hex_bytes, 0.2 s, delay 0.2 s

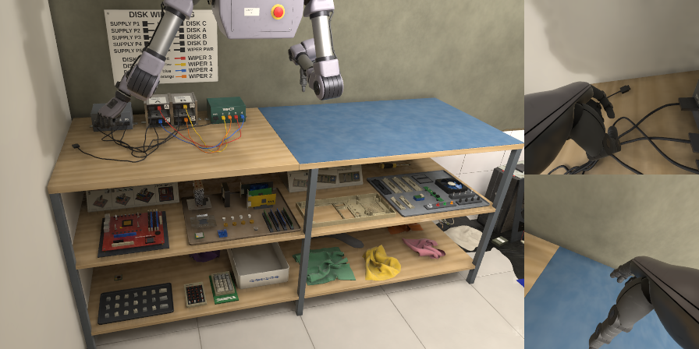R 213 548 1914, 0 100 0, 9 0 100, 96, tips 15 -12 123, 26 105 124, 5 106 125, -16 106 122, -40 102 103. L -618 668 1616, -12 98 14, 67 -2 75, 5, tips 15 -32 109, 22 -60 109, 5 -43 74, -11 -40 66, -27 -38 59. Base. Camera 736, 2 47 88, 100 -3 0

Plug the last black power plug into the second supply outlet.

8008008008008008000008008008008008008008008008008008008008008008008475F28AD8177F9767F1E800800800800800800800800800800800800800800800800800800
